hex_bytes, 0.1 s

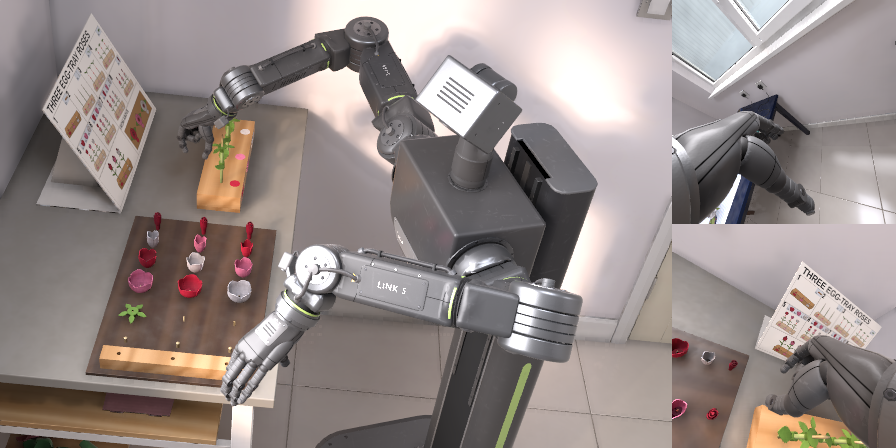R -183 1206 1614, -1 100 -8, -93 3 36, 21, tips 13 16 104, 13 63 105, 5 36 62, -8 34 55, -18 33 50. L -12 1049 878, 0 100 0, 80 0 60, 81, tips 13 10 103, 18 -89 104, 3 -90 105, -11 -90 102, -24 -88 86. Base. Camera 1402, 6 65 76, 100 -10 0

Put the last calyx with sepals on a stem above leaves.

9047FA87C7FF7F17AFBE6800800800800800800800800800800800800800800800800800800800800800000800800800800800800800800800800800800800800800800800800
